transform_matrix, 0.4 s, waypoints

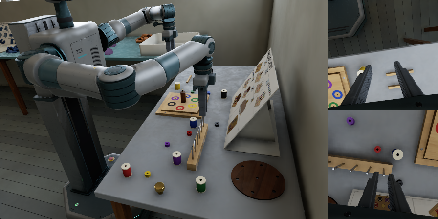R 657 -59 106, 0 0 -100, 0 100 0, 22. L 375 427 162, 0 0 -100, 0 100 0, 52. Base. Camera 810 -837 583, -33 80 -50, 94 33 -10
right matrix: -1.000 -0.001 0.002 0.657 -0.001 1.000 -0.001 -0.059 -0.002 -0.001 -1.000 0.106; gripper: 0.022
left matrix: -1.000 0.001 0.002 0.375 0.001 1.000 -0.005 0.427 -0.002 -0.005 -1.000 0.162; gripper: 0.052
base: 0.000 0.000 0.000

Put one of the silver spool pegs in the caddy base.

right matrix: -1.000 -0.001 0.004 0.655 -0.001 1.000 -0.001 -0.058 -0.004 -0.001 -1.000 0.057
left matrix: -1.000 0.001 0.002 0.375 0.001 1.000 -0.004 0.427 -0.002 -0.004 -1.000 0.162
